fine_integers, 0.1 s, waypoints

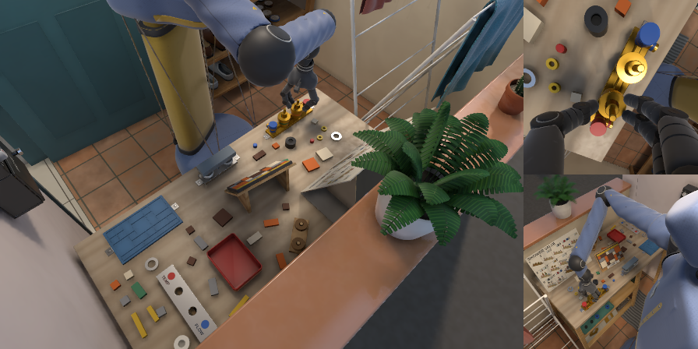R 519 -172 76, -3 0 -100, -100 7 3, 40, tips 0 -31 177, 15 31 178, -15 31 179. Base. Camera 721 -1112 1009, -19 51 -84, 93 36 1
51909,-17153,7561,21228,-22836,-345,3956,0,-3145,17673,1517,3066,17829,-1517,3055,17869,0,0,0

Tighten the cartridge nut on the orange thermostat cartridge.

51892,-17165,7338,15712,-27038,-259,2524,0,-2902,17631,1517,2774,17827,-1517,2728,17831,11,1,8
